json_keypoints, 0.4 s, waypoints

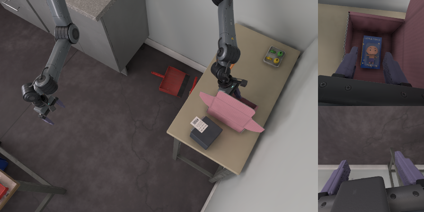R 538 -337 851, 15 16 -97, -89 45 -7, 94. L 553 576 902, 40 44 -81, 74 -67 0, 52. Base. Camera 1009 213 2040, -37 -1 -93, 6 100 -4
{"right": {"points": [519.7, -356.3, 967.5, 589.1, -362.7, 854.4, 487.4, -311.7, 846.6]}, "left": {"points": [505.0, 522.9, 998.5, 579.2, 551.6, 901.8, 526.1, 599.7, 901.9]}, "base": [0.0, 0.0, 0.000]}

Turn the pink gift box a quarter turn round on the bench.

{"right": {"points": [519.9, -355.7, 967.7, 589.3, -362.2, 854.6, 487.6, -311.2, 846.8]}, "left": {"points": [466.1, 533.2, 1012.4, 544.5, 526.9, 915.9, 522.2, 588.7, 916.2]}, "base": [0.0, -0.2, -0.001]}
